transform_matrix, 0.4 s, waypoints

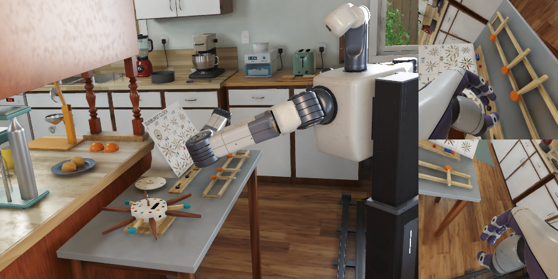R 499 -270 1016, 0 0 -100, 100 1 0, 17, tips 15 31 124, 24 63 126, 6 64 125, -10 40 66, -21 39 60. L 611 184 943, 25 24 -94, -70 71 0, 18, tips 15 -30 124, 24 -63 126, 7 -64 125, -10 -40 66, -22 -39 59. Base. Camera -872 1264 1593, 78 -55 -30, -60 -80 -8
right matrix: -0.006 1.000 0.002 0.499 1.000 0.006 0.002 -0.270 0.002 0.002 -1.000 1.016; gripper: 0.017; thumb: 0.015 0.031 0.124; index: 0.024 0.063 0.126; middle: 0.006 0.064 0.125; ring: -0.010 0.040 0.066; little: -0.021 0.039 0.060
left matrix: -0.668 -0.702 0.245 0.611 -0.661 0.712 0.238 0.184 -0.341 -0.003 -0.940 0.943; gripper: 0.018; thumb: 0.015 -0.030 0.124; index: 0.024 -0.063 0.126; middle: 0.007 -0.064 0.125; ring: -0.010 -0.040 0.066; little: -0.022 -0.039 0.059
base: 0.000 0.000 0.000

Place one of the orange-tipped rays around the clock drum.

right matrix: -0.006 1.000 0.002 0.499 1.000 0.006 0.003 -0.270 0.003 0.002 -1.000 1.016; gripper: 0.018
left matrix: -0.745 -0.594 0.303 0.626 -0.553 0.805 0.217 0.137 -0.373 -0.006 -0.928 0.881; thumb: 0.014 -0.031 0.124; middle: 0.007 -0.063 0.126; little: -0.021 -0.039 0.059
